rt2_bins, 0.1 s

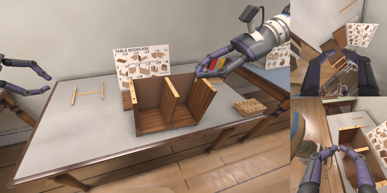R 381 -156 412, 3 76 -65, 100 -4 0, 3, tips 0 -10 146, 0 10 146. L 406 328 358, 52 -42 -74, 82 0 57, 16, tips 0 16 146, 0 -16 146. Base. Head 0 44. Camera 103 1 587, 72 0 -70, 0 -100 0

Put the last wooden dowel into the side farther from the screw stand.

0 131 146 123 128 127 131 255 128 128 128 128 128 128 128 128 128 128 128 128 222 128 128 128 128 128 128 128 128 128 128 128
